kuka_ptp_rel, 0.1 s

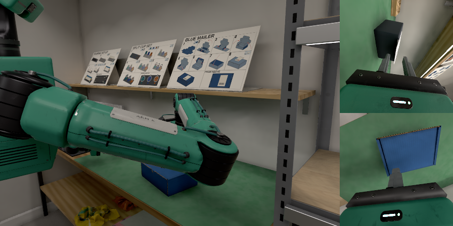R joints 67 31 -69 100 76 -93 64, 579 -84 148, 0 17 -99, -1 99 17, 0. L joints 52 83 -111 125 -66 -58 44, 467 394 81, 98 -12 -14, 14 -2 99, 36. Torso joints 658. Base. Camera 73 -781 473, 54 82 -19, 83 -55 -3

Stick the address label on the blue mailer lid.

R: PTP_REL {A1 0.01, A2 0.01, A3 0.00, A4 0.08, A5 -0.01, A6 -0.02, A7 0.06}
L: PTP_REL {A1 -0.14, A2 -0.57, A3 0.11, A4 -0.60, A5 -0.53, A6 -0.56, A7 0.37}
L: GRIP(26.1)
